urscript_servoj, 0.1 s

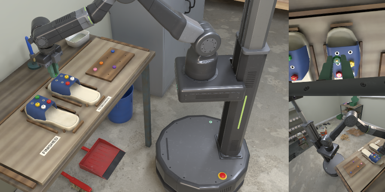R joints -13 55 52 0 72 41, 714 85 125, 0 0 -100, -47 -88 0, 16. Torso joints 441. Base. Camera 305 1174 996, 1 -73 -69, -100 1 -4
servoj([-0.2290, 0.9685, 0.9089, -0.0005, 1.2630, 0.7162])
rq_move(217)
set_torso([0.441])
set_base([0.000, 0.000, 0.0000])

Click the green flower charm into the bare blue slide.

servoj([-0.2281, 0.9807, 0.9155, -0.0004, 1.2451, 0.7158])
rq_move(254)
set_base([0.000, 0.000, -0.0002])
